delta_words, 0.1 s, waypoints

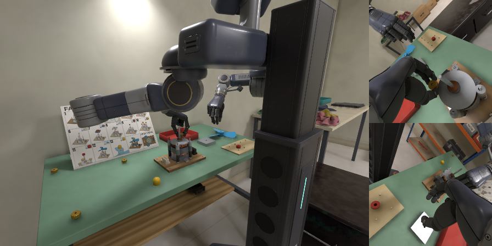R 178 236 923, 0 100 0, -55 0 -84, 40, tips 15 19 124, 24 74 125, 6 74 125, -10 41 66, -21 39 59. L -21 271 816, 6 100 -2, -93 5 -37, 16, tips 15 -29 124, 25 -60 126, 5 -59 124, -10 -43 56, -22 -42 51. Base. Camera 388, 0 26 97, 100 2 0

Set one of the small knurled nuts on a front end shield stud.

R right 0 ccw 1 close 1t500501500i500500500m500500500r500500498l501500500 L right 1 down 2 cw 38 close 14t502481494i498511497m500505498r500501501l500500500 B501500500
